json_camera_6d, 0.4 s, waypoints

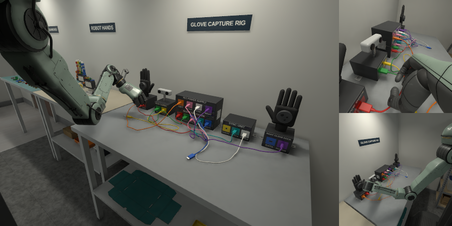R -177 -59 1100, 26 68 69, 78 27 -56, 6, tips 22 38 129, 24 75 130, 8 52 89, -13 48 80. Base. Camera 467, 1 -92 -40
{"arm": {"position": [-0.177, -0.059, 1.100], "rotation": [0.566, -0.685, 0.459, 0.782, 0.270, -0.561], "gripper": 0.006, "thumb": [0.022, 0.038, 0.129], "index": [0.024, 0.075, 0.130], "middle": [0.008, 0.052, 0.089], "ring": [-0.013, 0.048, 0.080]}, "base": [0.000, 0.000, 0.000]}

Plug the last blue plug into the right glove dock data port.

{"arm": {"position": [-0.105, -0.017, 0.980], "rotation": [0.587, -0.709, 0.390, 0.743, 0.281, -0.607], "gripper": 0.007, "thumb": [0.022, 0.038, 0.129], "index": [0.023, 0.075, 0.130], "middle": [0.008, 0.052, 0.089], "ring": [-0.013, 0.048, 0.080]}, "base": [0.000, 0.000, 0.000]}
